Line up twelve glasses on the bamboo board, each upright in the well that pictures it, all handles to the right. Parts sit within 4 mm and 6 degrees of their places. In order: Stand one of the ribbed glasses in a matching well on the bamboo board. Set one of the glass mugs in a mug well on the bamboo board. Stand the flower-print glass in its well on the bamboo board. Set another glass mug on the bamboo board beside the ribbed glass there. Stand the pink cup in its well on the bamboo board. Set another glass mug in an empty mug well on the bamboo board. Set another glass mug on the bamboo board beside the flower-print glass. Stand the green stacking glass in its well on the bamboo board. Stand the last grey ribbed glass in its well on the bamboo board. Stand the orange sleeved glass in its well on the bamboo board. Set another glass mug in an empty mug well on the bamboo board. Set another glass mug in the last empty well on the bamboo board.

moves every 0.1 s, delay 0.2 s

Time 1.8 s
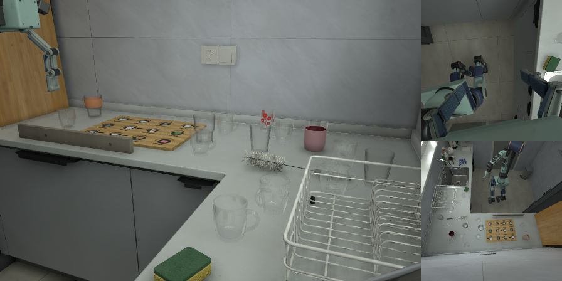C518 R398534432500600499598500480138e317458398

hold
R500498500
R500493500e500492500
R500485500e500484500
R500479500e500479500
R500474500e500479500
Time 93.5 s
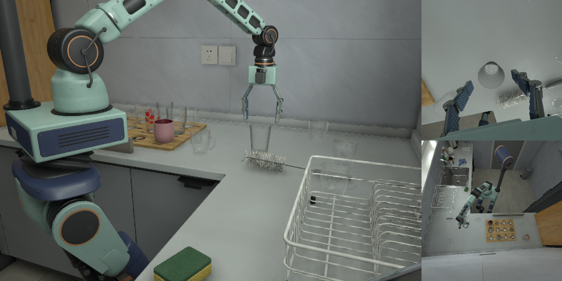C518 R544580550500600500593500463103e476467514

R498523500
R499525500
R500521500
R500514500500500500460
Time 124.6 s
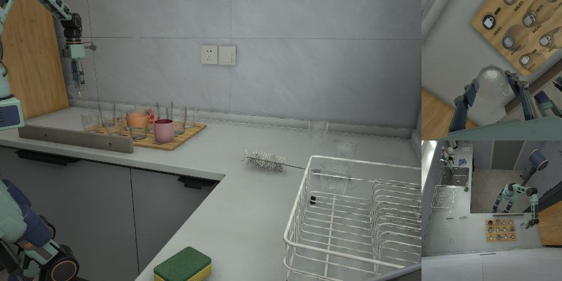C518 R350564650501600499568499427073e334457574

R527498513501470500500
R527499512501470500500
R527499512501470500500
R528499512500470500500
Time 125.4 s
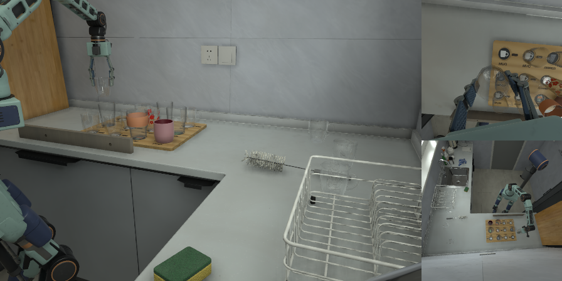C518 R374564661501600500600499508073e352470580

R528510512500470500500
R526518511500472499500
R517531508501481499500
R508539504501491500500
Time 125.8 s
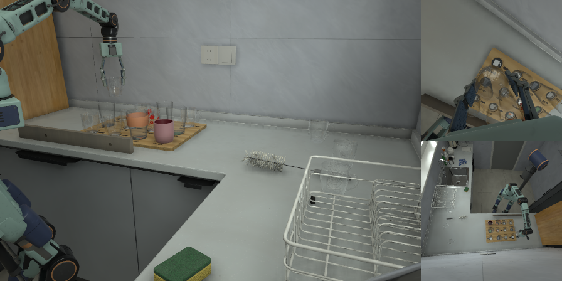C518 R386566666500600500586500551073e361484584

R502534502
R500523501500499499500
R500510500
hold
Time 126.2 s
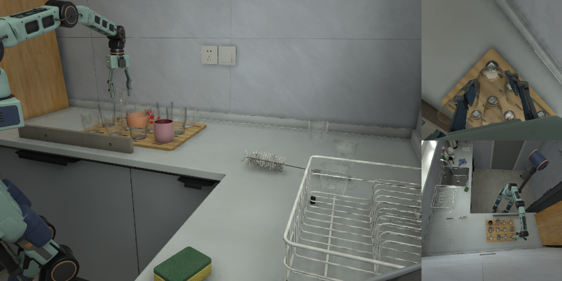C518 R390581668500600500579500562073e362492586

hold
hold
R499508500
R499517501
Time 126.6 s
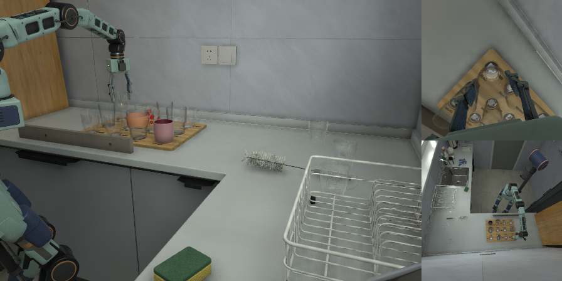C518 R390583668501600500578499562073e362492586

R499523502
R500522502
R500518501
R500513500
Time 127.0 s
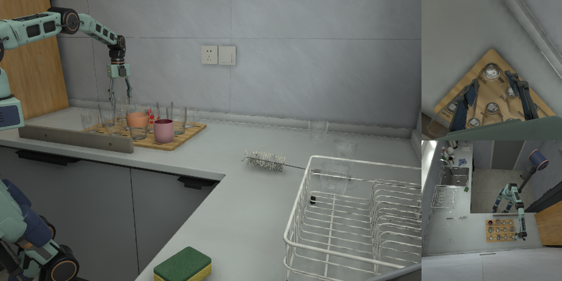C518 R389591668501600500578499562073e363498588

R500507500
R500504500500500500518
hold
hold
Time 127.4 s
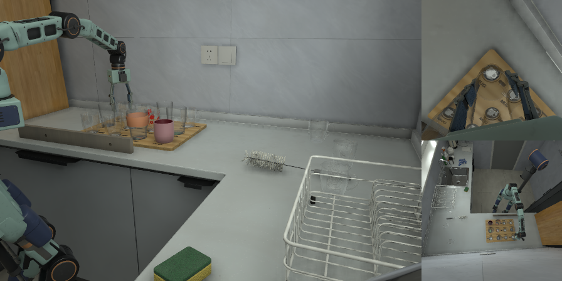C518 R389595668501600500578499562074e363500588

hold
hold
hold
R500490500
R500478500
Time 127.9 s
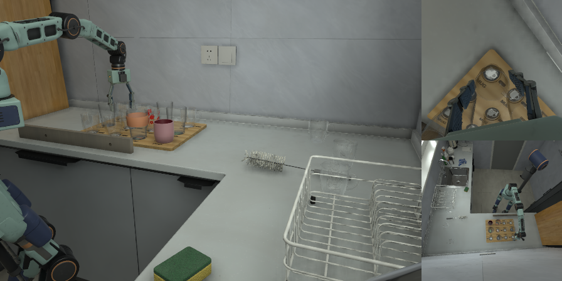C518 R389596668501600500578499562091e363500588

R500464499
R499457497
R496458489
R492464478e494448482
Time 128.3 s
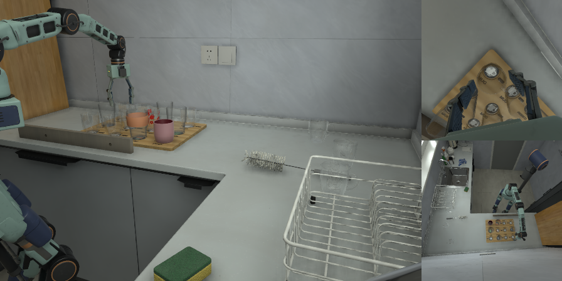C518 R389585668501600501578499562091e362492586

R488470466e491440475
R486476459500500500540
R486482459499500501540
R488485464499500501540
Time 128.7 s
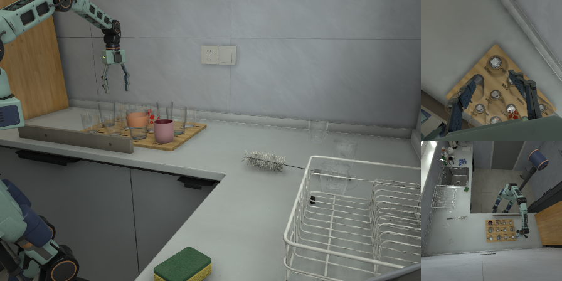C518 R385569655501600501578498562091e359467576

R491489473499500500540
R493493482
R496497492
hold
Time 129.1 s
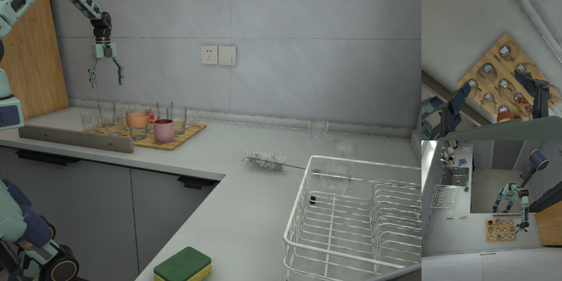C518 R380563643501600502578498562136e356454567

hold
hold
hold
hold
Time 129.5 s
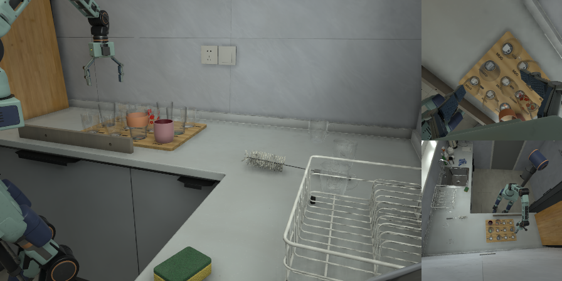C518 R380563642501600501578499562138e356454566

hold
hold
hold
hold
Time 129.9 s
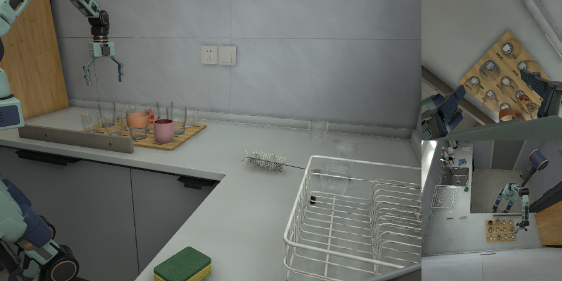C518 R380563642501600501578499562138e356454566

hold
hold
hold
hold
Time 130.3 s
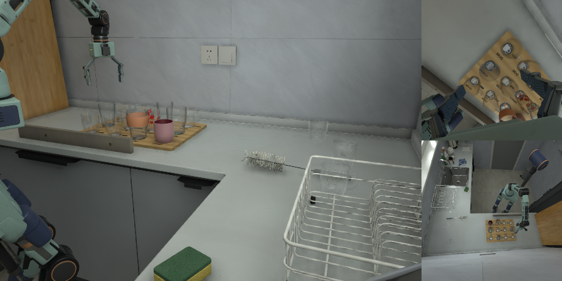C518 R380563642501600501578499562138e356454566

done
